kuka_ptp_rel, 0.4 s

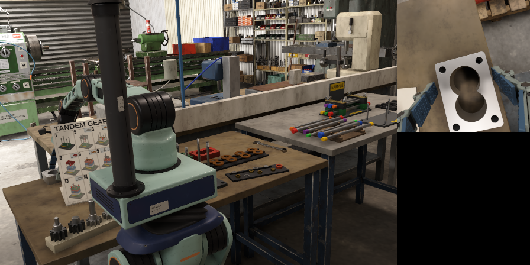R joints -1 80 4 35 17 66 84, 722 113 29, 0 33 -94, 100 0 0, 103. Torso joints 425. Base. Camera -887 461 608, 80 -54 -27, -57 -82 -5

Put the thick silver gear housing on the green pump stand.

PTP_REL {A1 0.00, A2 0.45, A3 -0.04, A4 -0.67, A5 0.00, A6 0.24, A7 0.02}
